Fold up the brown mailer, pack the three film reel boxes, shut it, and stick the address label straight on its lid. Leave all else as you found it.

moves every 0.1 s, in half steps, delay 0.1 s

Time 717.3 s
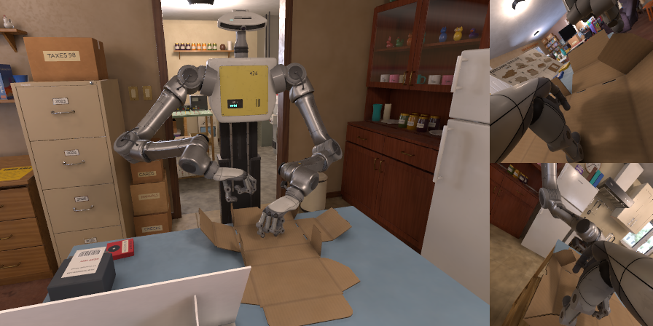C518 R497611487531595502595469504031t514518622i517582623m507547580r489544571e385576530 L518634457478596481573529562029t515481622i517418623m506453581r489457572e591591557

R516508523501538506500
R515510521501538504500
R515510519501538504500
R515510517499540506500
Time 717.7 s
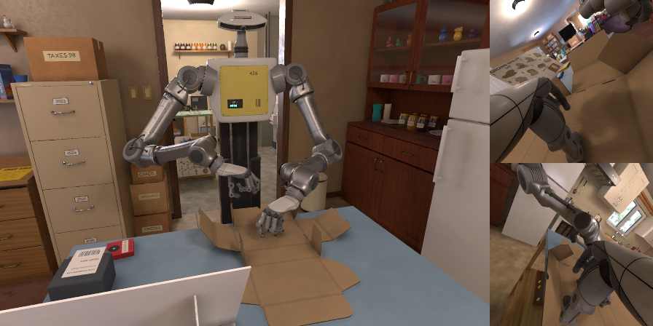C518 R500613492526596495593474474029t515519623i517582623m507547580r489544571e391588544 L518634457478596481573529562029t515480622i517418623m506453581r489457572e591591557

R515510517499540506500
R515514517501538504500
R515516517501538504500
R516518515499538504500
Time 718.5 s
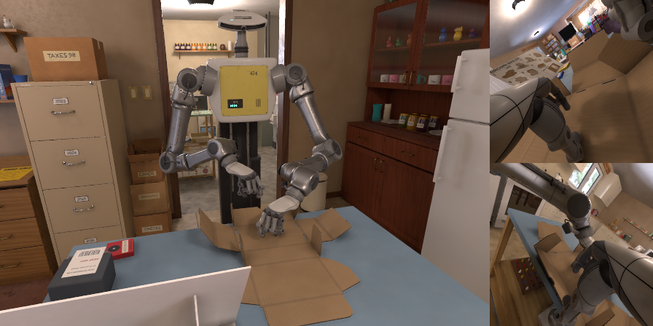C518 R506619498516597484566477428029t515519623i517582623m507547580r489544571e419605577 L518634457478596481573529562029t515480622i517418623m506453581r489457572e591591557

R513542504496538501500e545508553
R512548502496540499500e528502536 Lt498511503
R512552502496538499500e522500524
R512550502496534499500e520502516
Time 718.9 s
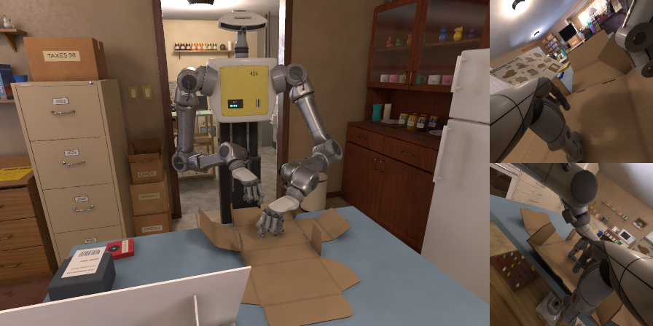C518 R508628498511597478543475413029t515519623i517582623m507547580r489544571e427606585 L518634457478596481573529562028t515480622i517418623m506453581r489457572e591591557

R506532501498522500500e511502506
R502512500
hold
R500502500500500500500
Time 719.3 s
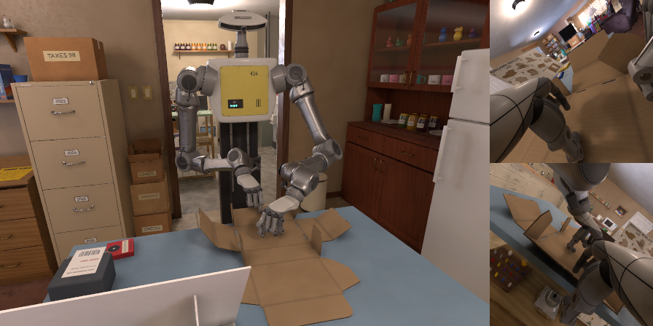C518 R509632498509597476534474409029t515519623i517582623m507547580r489544571e428607586 L518634457478596481573529562028t515480622i517418623m506453581r489457572e591591557

Lt498512503
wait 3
R498500498
R496500497
hold
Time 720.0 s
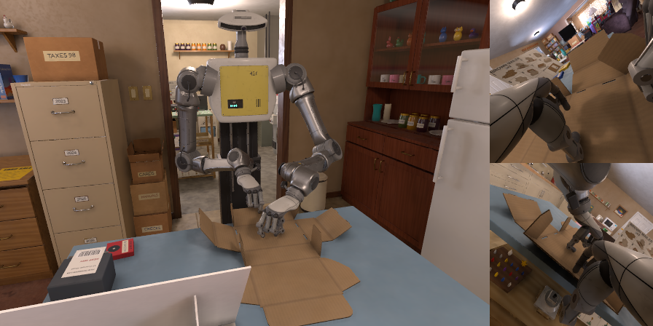C518 R509633498509597476534474409029t515519623i517582623m507547580r489544571e428607586 L518634457478596481573529562028t515480622i517418623m506453581r489457572e591591557

hold
hold
R503506482e491500470
R508510467e482500440
R508510457e481500427 Lt498513502
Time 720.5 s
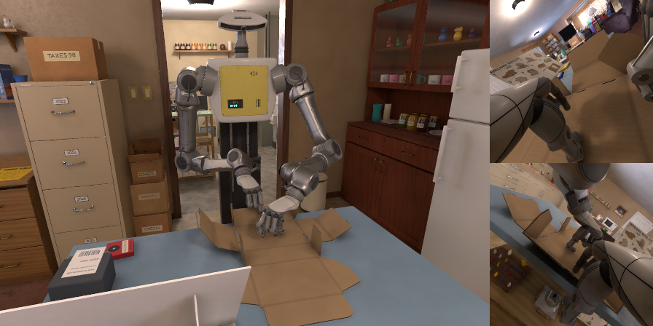C518 R509633496509597476534474409029t515519623i517582623m507547580r489544571e426606580 L518634457478596481573529562028t515480622i517418623m506453581r489457572e591591556

R507506459502500500500e485498426
R507494463513500504500e501496425
R505486470527500509500e513492415 Lt498512503
R507484475532500512500e519488406
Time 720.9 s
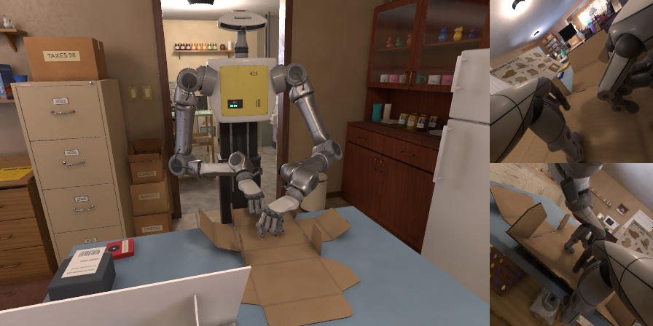C518 R510634488506599485534484407030t514519623i517582623m507547580r489544571e426606564 L518634457478596481573529562029t515481622i517418623m506453581r489457572e591591557

R507486475532500512500e525486409
R506490477532500512500e526482413
R506492479532500512500e521476414
R504496478532500512500t501505499e524476423
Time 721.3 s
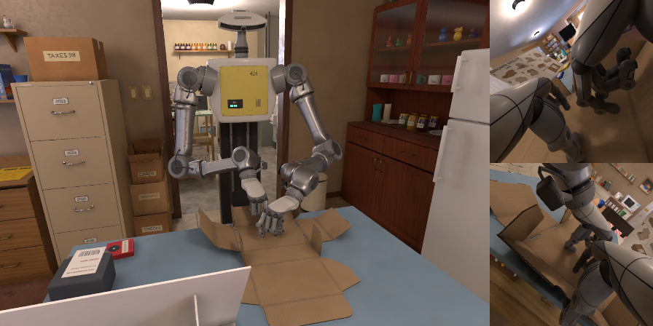C518 R511632484497600508534508407033t514516622i517582623m507547580r489544571e430602546 L518634457478596481573529562029t515481622i517418623m506453581r489457572e591591556

R504498476530500512500e525474427
R508502467526500511500t501507499e522470425
R509508459523500508500t501508500e522470433
R506518469513500504500
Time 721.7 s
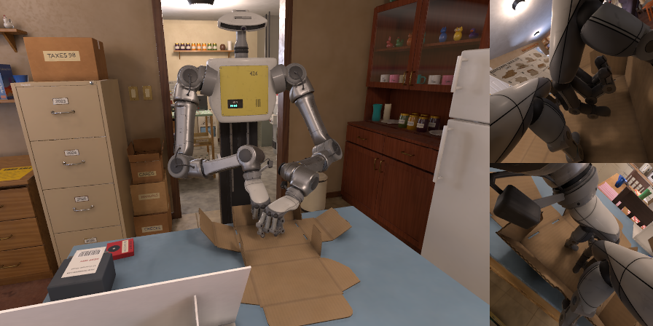C518 R512631480491596525533527410034t514514622i517582623m507547580r489544571e435596531 L518634457478596481573529562029t515481622i517418623m506453581r489457572e591591556

R502528486t502510500 Lt498511503
R499534496t502509500
R498536500t501509500 L501518504
R498538502 L503480505
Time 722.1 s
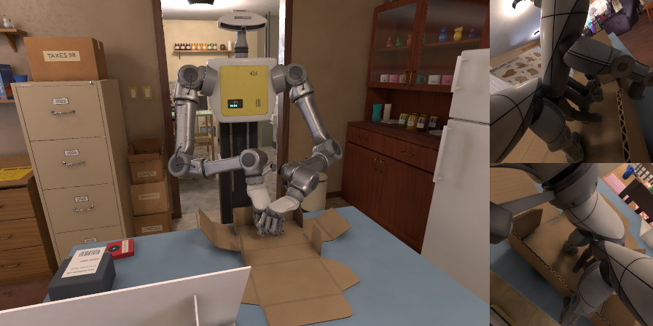C518 R513633478490596528533530410032t514517622i517582623m507547580r489544571e435596530 L518634457478596481573529562029t515480622i517418623m506453581r489457572e591591556

L508438503498504502500t498512503
R496524499504500503500t502510500 L527412497498514500500t500502500
Ri500502502 L547416496501524496500t502492498e572436460
L562434495503532492500t502490497e577424455
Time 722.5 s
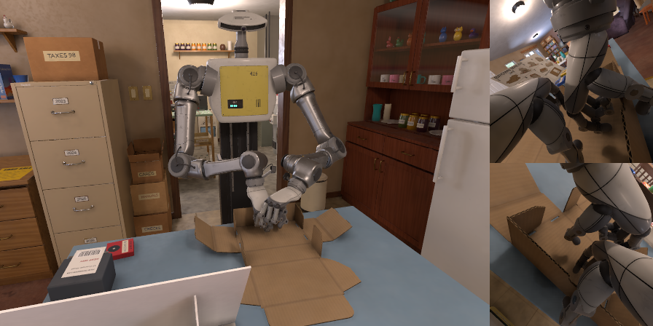C518 R513635478490596526533528410030t514518622i517581622m507547580r489544571e435596531 L522622458477596482577529557038t513489624i517418623m506453581r489457572e601584552

Rt501510500i499502503 L566448496505536493500
L570454494505538493500
Ri499503503 L570452494506538491500t500499500
Ri499503503 L570452494508538491500
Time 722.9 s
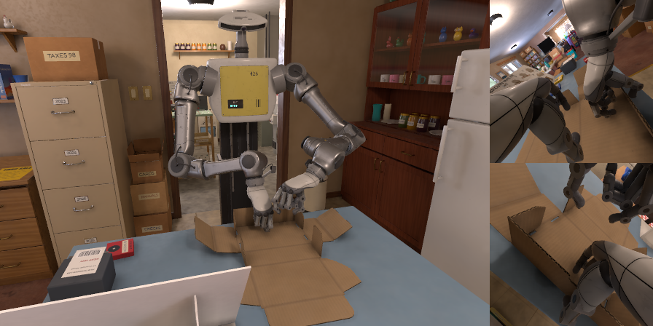C518 R513635478491596526534527410028t515520622i517581622m507547580r489544571e435596531 L537610457480598491592522533029t515481622i517418623m506453581r489457572e614568543

L564456495508536491500
Ri499504503 L539470497505524495500
hold
L502498498
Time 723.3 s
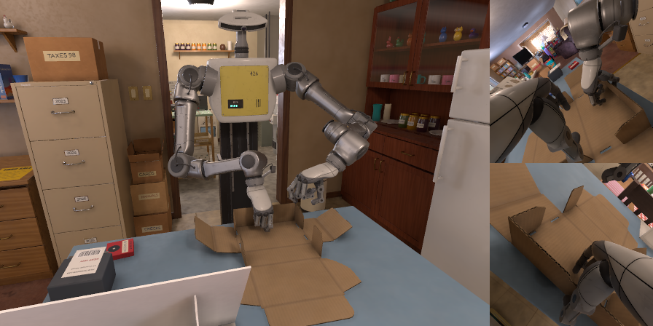C518 R513635478491596525534527410028t515520622i517581623m507547580r489544571e434596531 L546604457483598496597517518029t515481622i517418623m506453581r489457572e617559539

hold
Rt501507500i499505503
Lt499502503i500496504m500500504r500500501
Lt498510509i502486511m499499521r500502514
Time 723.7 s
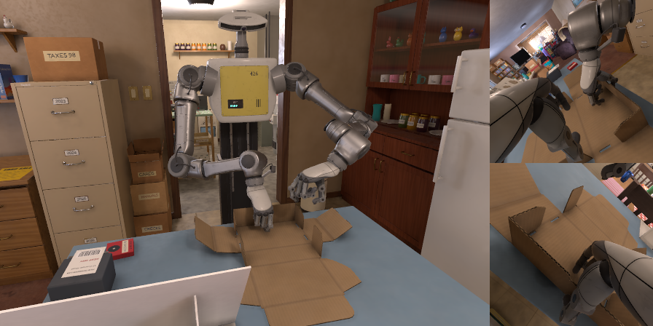C518 R513635478491596525534527410028t515520622i517581623m507547580r489544571e434596531 L547604457483599497597517518030t514481623i517417624m506453581r489457572e617559538

Rt501508500i499506503 Lt496521511i503476511m499477544r499492539
Lt495524508i505479507m500442548r498452556
Lt497519502i506486501m501440530r499433543
Lr501444518
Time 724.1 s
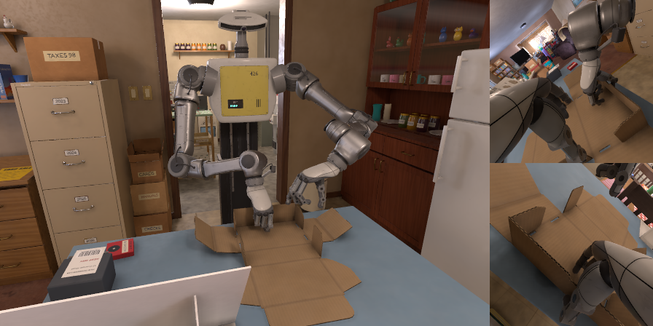C518 R513635478491596525534527410028t515520622i517581623m507547580r489544571e434596531 L547604457483599497597517518093t509506634i522390635m506404636r488416631e617559538

Li503498500m501484500r501477501
Ri498507504 Li501499500r501490498
Lt500497500i501501500m500503500r500498499
L502506490t501493501i500503500m500504500r500503499
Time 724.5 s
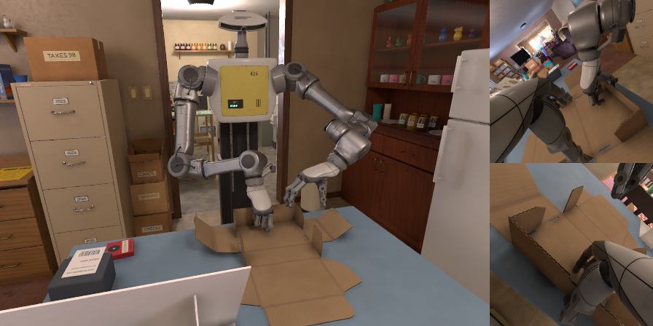C518 R513635478491596525534527410027t515520622i517581623m507547580r489544571e434596531 L547604457483599497597517518104t509509633i524389635m507389636r489389631e617559538

Ri498508503 L507510483498500500500i500505500m500504499r500504500
L507512481496500497500t501495500i500505500m500505500r500505500
L507510481t501496500i500505500m500505500r500505500
Ri498509503 L507510481496498497500t501496500i500505500m500506500
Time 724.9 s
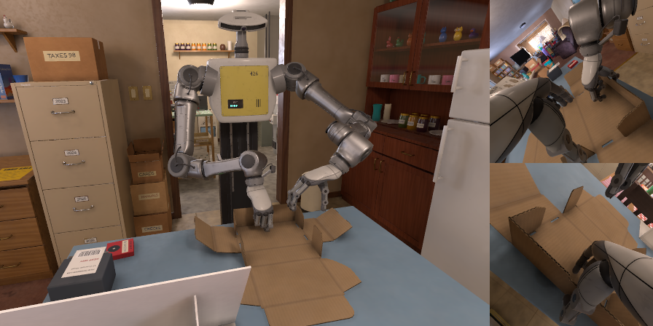C518 R513635478491596525534527410027t515521622i517581623m507547580r489544571e434597532 L548606454484599495597516517089t510501634i525396635m507396635r489396631e615559537

L508510479496498497500t501496500i500505500m500505500r500505500
L508512479496500497500t501496500i500505500m500505500r500505500
L508512479t501496500i500505500m500505500r500505500
L507512481496500497500t501496500i500505500m500505500r500505500
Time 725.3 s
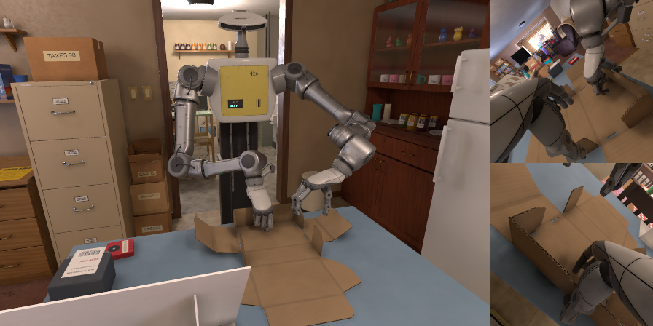C518 R513635478491596525534527410027t515521622i517581623m507547580r489544571e434596532 L550608450485599493597516517078t511496634i524402635m507402635r489402631e613559535

Ri498510503 L507510481t501496500i500505500m500505500r500505500
L507512481497500495500t501496500i500505500m500505500r500505500
L507512481t501496500i500505500m500505500r500505500
L507514483498498498500t501495500i500505500m500505500r500505500
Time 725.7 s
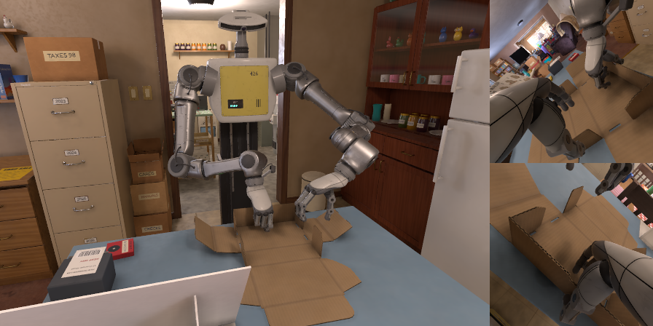C518 R513635478491596525534527410027t515521622i517581623m507547580r489544571e434596532 L552611446488599491598513517065t512491634i524410635m506409635r489409631e611559533

Ri498511503 L507516483496498497500t501495500i500505500m500505500r500505500
L505518485t501495500i500505500m500505500r500505500
L504520489t501496500i500505500m500505500r500505500
L503522492t501496500i501505500m500505500r500505500
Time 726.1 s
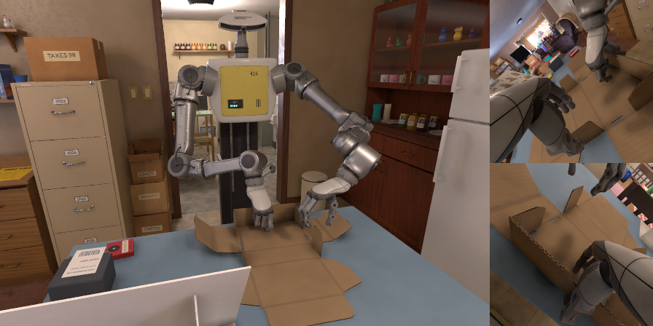C518 R513635478491596525534527410027t515521622i517581623m507547580r489544571e434596532 L553615443489599490598513518053t513485634i524416635m506416635r489415631e609560532

Rt501507499 L501524494t501496500i501505500m500505500r500505500
L501524496t501496500i500505500m500505500r499505500
Ri498512503 L498524498t501496500i500505500m500505500r499505500
Rt501506500 L498524498t501496500i500505500m500505500r500505500
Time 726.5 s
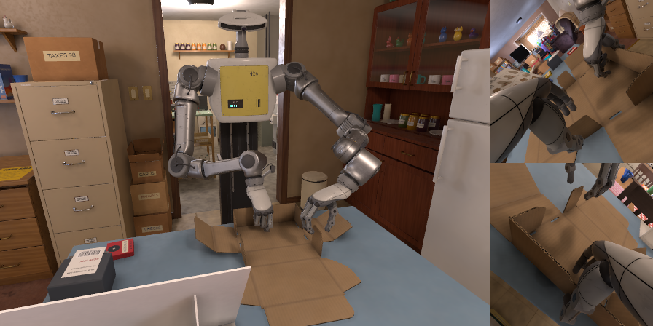C518 R513635478491596525534527410026t515522621i517581623m507547580r489544571e434596532 L554619443489599490598513518043t513481634i525421635m506421635r488421631e607561531

L498524498t501496500i500505500m500505500r500505500
L500524498t501496500i500505500m500505500r500505500
Ri498512504 L500524498t501496500i500505500m500505500r500505500
Lt501496500i500505500m500505500r500505500
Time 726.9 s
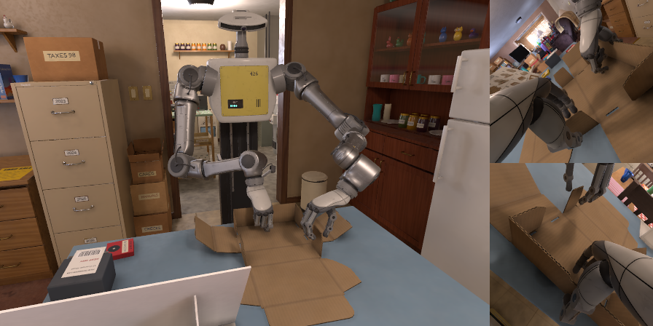C518 R513635478491596525534527410026t515522621i517581623m507547580r489544571e434596531 L554624442489599490598513518032t514476634i525428635m506428635r488427631e605563531

Ri498513504 L498506500t501496500i500505500m500505500r500505500
Lt501496500i500505500m500505500r500505500
Rt501505500 Li500505500m500505500r500505500
Lt501496501i500505500m500505500r500505500
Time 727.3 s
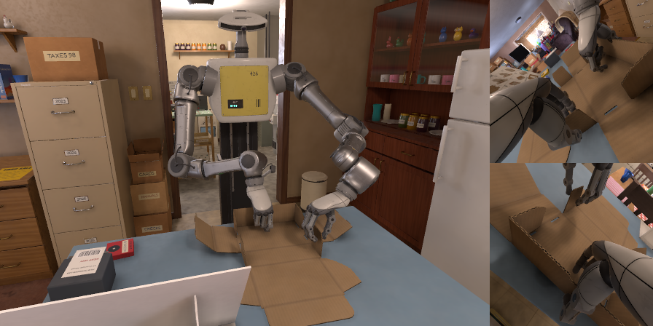C518 R513635478491596525534527410026t515522621i517581623m507547580r489544571e434596531 L553624442489599489598513518021t515471634i525434636m506434635r489434631e605563531

Li500505500m500505500r500505500
Ri498514504 Lt501496500i500506500m500505500r500505500
Lt501494500i500506500m500505500r500505500
Rt501505501 Lt501494500i500506500m500505500r500505500
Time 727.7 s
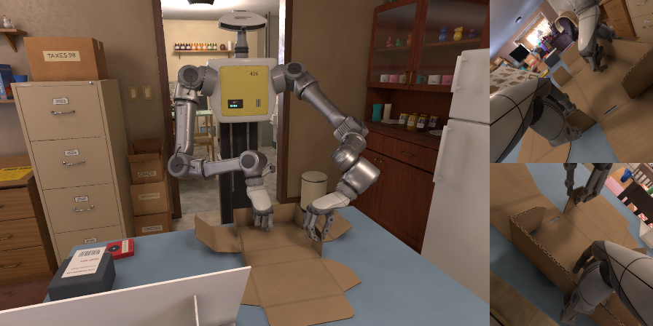C518 R513635478491596525534527410027t515522622i517581623m507547580r489544571e434596531 L553624442489599489598513518010t516467634i525441636m506440635r489440631e605563531

Lt501495500m500505500r500505500
Lt501494500
Lt501495500
Ri498515504 Lt501494498i499504498m500502499r500502500
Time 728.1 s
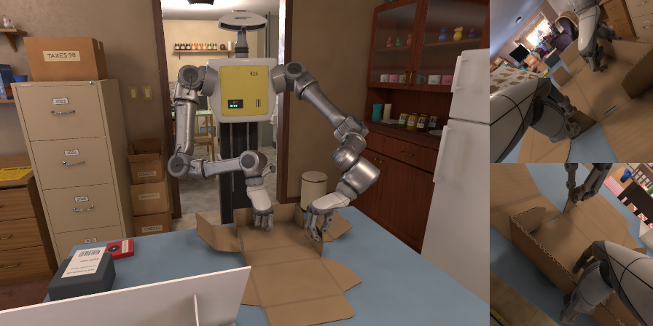C518 R513635478491596525534527410027t515521622i517581623m507547580r489544571e434597532 L553624442489599489598513518001t517461635i525444636m506444636r489444632e605563531

Lt502482493i497512495m500506497r500504500
Lt503470486i496518492m499510494r500505498
Lt504466484i495519491m499510494r500507497
Rt501505499 Lt504467484i497519491m499510495
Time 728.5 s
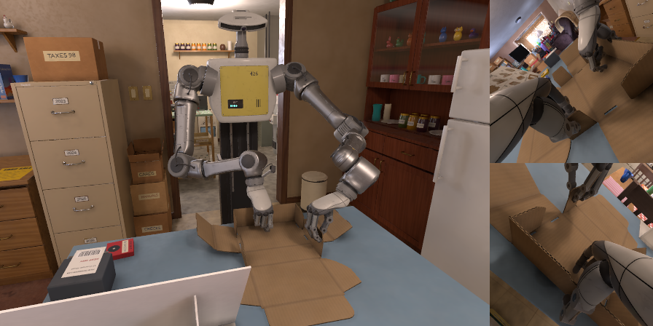C518 R513635478491596525534527410027t515521622i517581623m507547580r489544571e434597532 L553624443489599489598513518000t517460634i522446635m506446635r488446632e605563531

Ri498516504 Lt504467484
Lt504467484r501506497
Rt501504500 Lt503467484
Lt503467484
Lt503467484
Rt501503500 L499502496t503467484
L499502494t503467484
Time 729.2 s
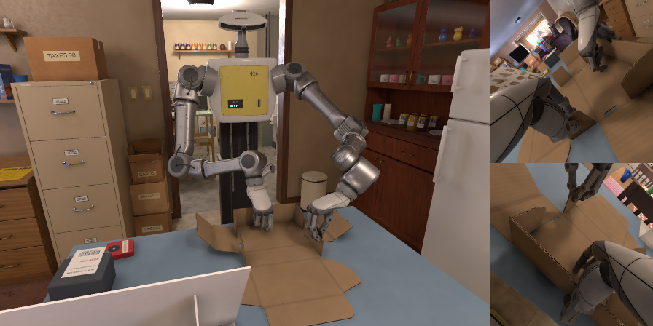C518 R513635478491596525534527410027t515521622i517581623m507547580r489544571e434596531 L553624442489599490598513517000t517460634i523446635m506446635r489446632e605563531

Ri498517504 Lt503467484
Lt503467484
Lt503467484
Lt502467484
L500502502494500497500t502467484
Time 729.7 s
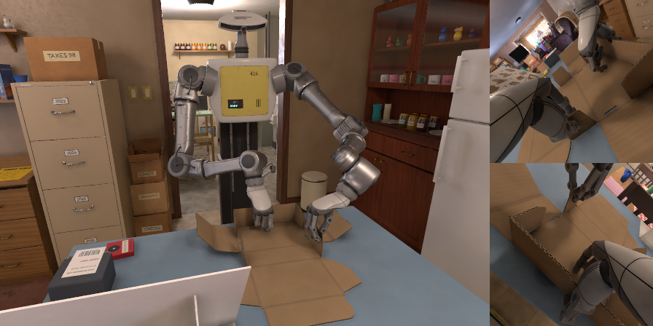C518 R513635477491596525534527410027t515521622i517581623m507547580r489544571e435596531 L553624442489599490598513517000t517459634i523447635m506446635r489446632e605563531

Rt500503500 L495498515481500493500t502467484
L490494531472498489500t502467484
L489494539470498488500t502467484
L488500543467498490500t502467484i497518492
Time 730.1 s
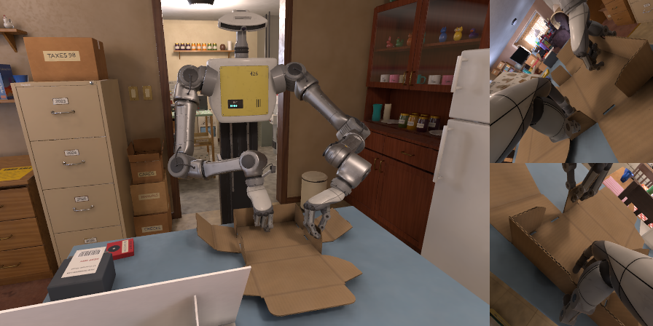C518 R513635477491596525534527410027t515521622i517581623m507547580r489544571e434596531 L552623446497595469598508516000t517460634i523447635m506446635r489447631e612567541

L488508545469498490500t502467484
L488514547469498490500t502466484i497517492r500505498
Ri497518503 L488520547469496490500t504466483i496519490r500504498
L490528545471496491500t504466483
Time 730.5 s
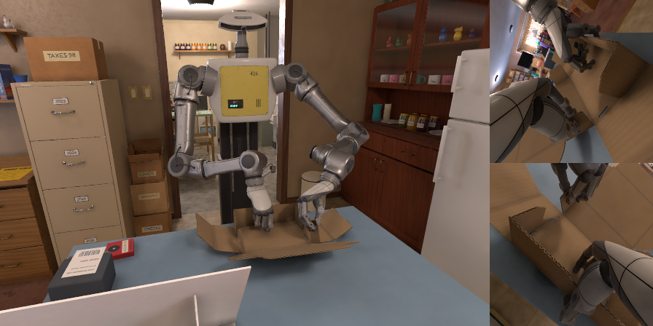C518 R513635477491596525534527410028t515521622i517581623m507547580r489544571e435596531 L551623453505584446599504516000t517461634i524448635m506447634r489447631e615575555

L490534543471496491500t504465484i496518491
L491540537471496491500t504465483r500503499
Rt500503501 L492546533471494491500t504465483
L496546524475494491500t504465483
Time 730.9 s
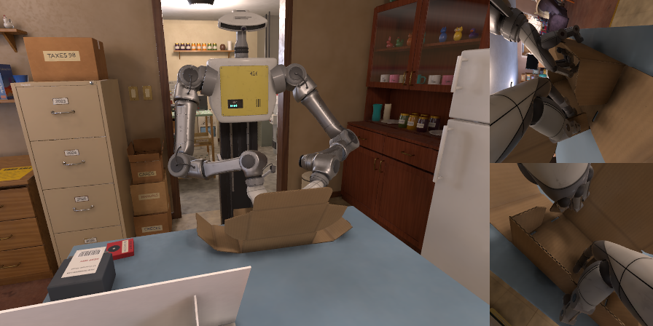C518 R513635478491596526534527410027t515521622i516582623m507547580r489544571e435596531 L549626459511571430599502517000t517461634i524448635m506448634r488447631e610586571

L498540514487494494500t504465483
Rt500502500 L502534502495494495500t504465483
L503530496497494495500t504465483
Rt500501500i498516504 L505528495499496496500t504465483
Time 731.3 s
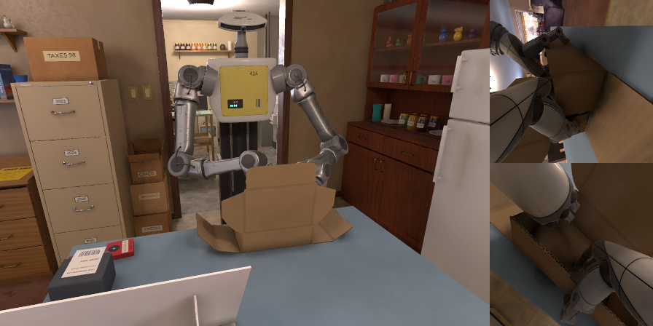C518 R513634478491596526534527410027t515522623i516583623m507547580r489544571e435596531 L548629461516562424598499520000t517461634i524448635m506447634r488447631e604593579

Ri498515504 L505526493t504465483
Rt500500499 L506522491504498501500t504465483
L506522489t504465483
Ri498514504 Lt504465483
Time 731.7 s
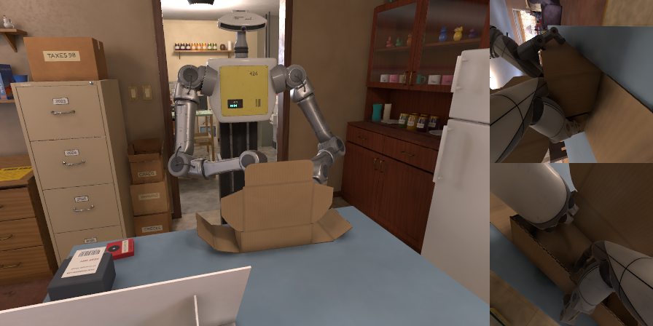C518 R513634478491596526534527410028t515521622i516583623m507547580r489544571e435596531 L548629461517561423598498520000t517461634i524448635m506448634r488447631e603594580

Lt503470487i497515493m500507497
L508526487t503475490i498512494m500505498r500502499
L508528487504498501500t502478492i498511496m500504499
Ri498514504 L507530485502498500500t502480493i497509496
L507530485t502482494i497507497m500503499r500501500
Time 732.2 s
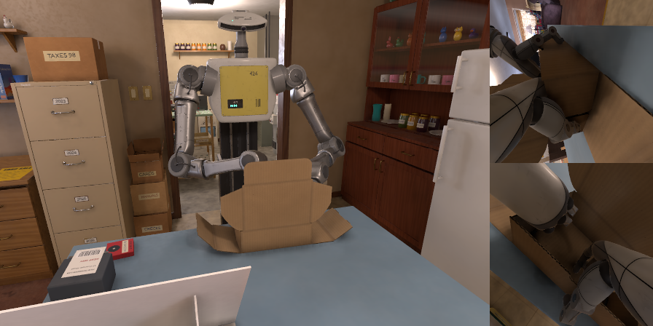C518 R513634478491596526534528410028t515521622i516583623m507547580r489544571e435596531 L549630461518561423598498521000t517461634i525448635m506447634r488447631e602594580

Ri498513504 L507530485t502482494
Rt500501501 L506528487502500500500t502483495
L506526487t502484495i499506498
R495510503506500503500 Lt502484495m500502499
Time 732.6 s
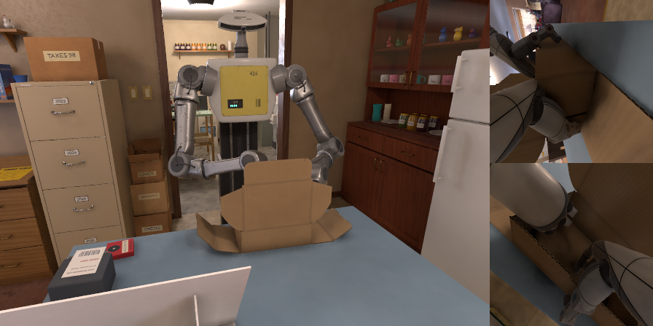C518 R513634478491596526534528410028t515520622i516582623m507547580r489544571e435596531 L548632461518561423598498521000t516462635i524448635m507447634r488447631e602594580

R495470507502500502500t500501500 Lt502484495
R495428507496500499500i498508503 Lt502485495
R499400506491500496500t500498500i501494499 Lt502485495
R493398505485496493500i502489497 Lt502485495
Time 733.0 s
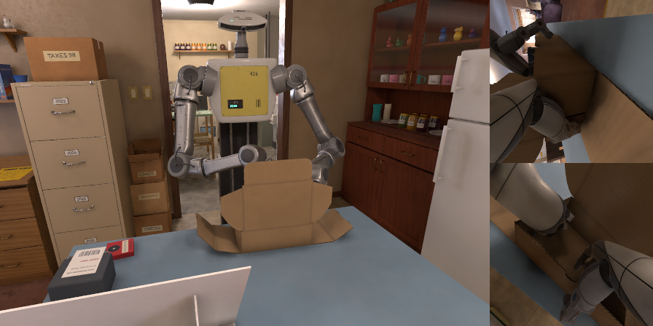C518 R512624479491597523534525409033t515521622i515593627m507547580r489544571e434596530 L549632459518562424598498521000t516462635i524448635m507447634r488447631e602594579

R476414498483486491500i502491497e465486481 Lt502485496
R459434491485476491500e438482483 Lt502485496i499505498
R448452483487470492500 Lt502485496
R442462481489466492500 Lt502485495
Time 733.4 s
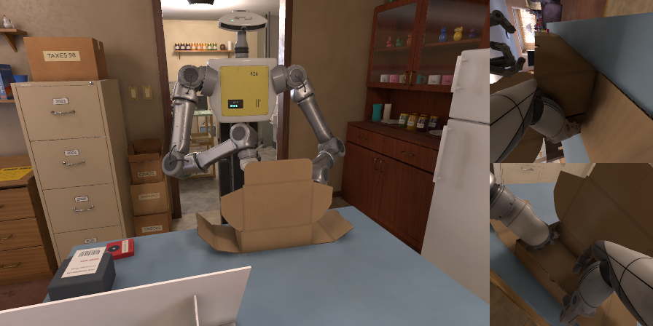C518 R507608477495599511546512412030t515519622i517583624m507547580r489544571e424593527 L549632459518563424598498521000t516463635i524449635m507447634r488447631e602594579

R442466481490464490500 Lt502485495
R442468481490466490500 Lt502485495
R442468481490466490500 Lt502485495
R443468480490466490500 Lt502485495
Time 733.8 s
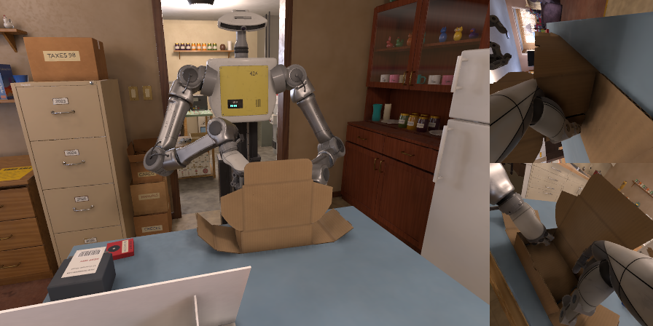C518 R493599472501600501570500428029t515519622i517582624m507547580r489544571e405587527 L549632459518563424598498521000t516463635i523449635m507447634r488447631e602594579

R443466480490466490500 Lt502485495
R452472483491472492500 Lt502485496
R473486491495484495500 L506520499t502484496
Lt502484496
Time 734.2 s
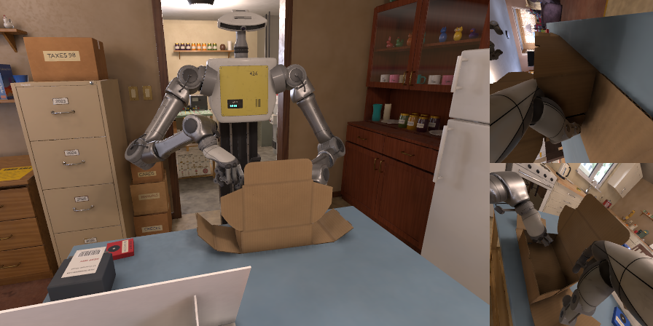C518 R484594469506600495582492443029t515519622i517582624m507547580r489544571e392580528 L549632459518563424598498521000t516463635i523449635m507448634r488447631e602594579

Lt502484495
Lt502484495
R502500500 Lt502484495
Lt502485495
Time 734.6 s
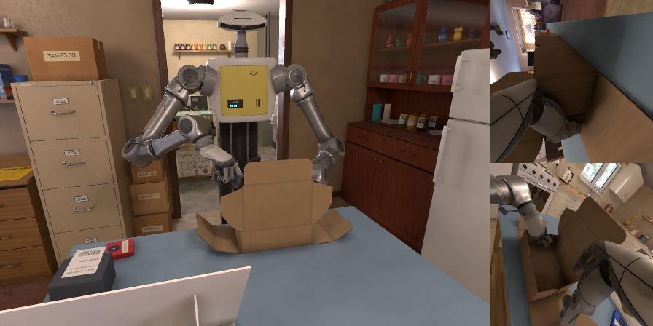C518 R484594469507600495582491444029t515519622i517582624m507547580r489544571e391580528 L549632459518563424598498521000t516463635i523449635m507447634r488447631e602594579

Lt502485495
R504500501 Lt502485495
Lt502484495
Lt502484495
Lt502484495
Lt502484495
Rt500499502i500502503m500500503 Lt502484495
Rt498492508i501511509m499500517r500498510 Lt502484495
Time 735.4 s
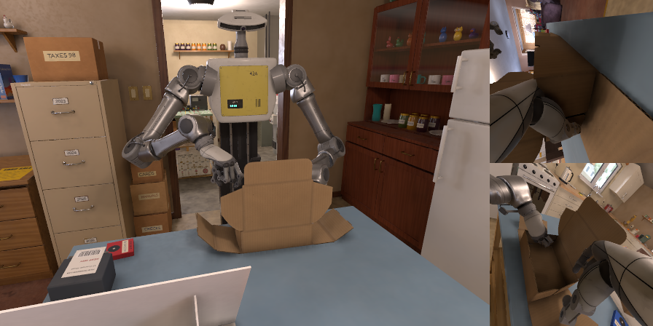C518 R484594469507600495582491444031t514518624i517584626m507547582r489543572e392580528 L549632459518563424598498521000t516463635i523449635m507447634r488447631e602594579

Rt496481511i504521511m498518540r499505534 Lt502485495
Rt495476508i506523507m499553549r498540556 Lt502485495
Rt496480502i506517502m501558535r497566547 Lt502484495
Ri505508500r498557523 Lt502484495
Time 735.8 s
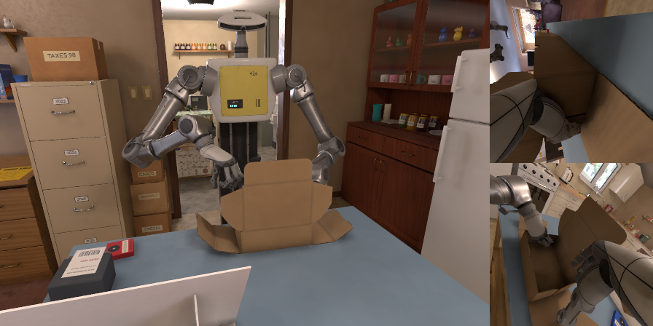C518 R484594469507600495582491444090t509495634i522610635m505592634r486578630e392580528 L549632459518563424598498521000t516463635i523449635m507447634r488447631e602594579

Rm501517500r503528502 Lt502484495
Rt500498500i501500500m500509499r502512498 Lt502484495
Rr502508499 Lt502484495
Lt502484495
